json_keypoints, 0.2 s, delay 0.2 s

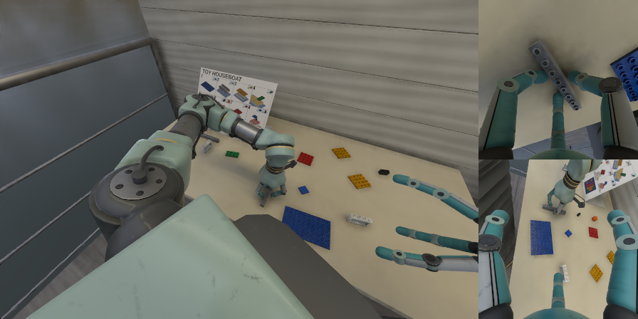R 387 -62 258, -4 82 -56, 100 3 -2, 142, tips 0 -82 147, 71 41 147, -71 41 147. L 375 222 21, 0 0 -100, 29 -96 0, 35, tips 0 26 147, 22 -13 146, -22 -13 147. Base. Camera 77 59 575, 44 49 -75, 75 -67 0
{"right": {"points": [391.1, -161.3, 326.2, 305.6, -64.7, 260.5, 467.6, -60.0, 256.5], "thumb": [0.0, -81.8, 146.7], "index": [70.7, 40.8, 146.7], "middle": [-70.7, 40.8, 146.7]}, "left": {"points": [374.9, 222.2, 140.8, 383.1, 196.1, 20.8, 366.8, 248.9, 20.9], "thumb": [0.0, 25.6, 146.6], "index": [22.1, -13.2, 146.3], "middle": [-22.0, -12.9, 146.8]}, "base": [0.0, 0.0, 0.000]}

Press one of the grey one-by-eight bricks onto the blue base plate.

{"right": {"points": [391.1, -161.1, 326.3, 305.6, -64.6, 260.5, 467.6, -59.8, 256.5]}, "left": {"points": [374.9, 222.3, 140.8, 379.6, 207.7, 20.8, 370.4, 237.5, 20.8], "thumb": [0.0, 14.5, 146.7], "index": [11.1, -6.8, 146.4], "middle": [-12.0, -7.4, 147.0]}, "base": [0.0, -0.1, 0.000]}
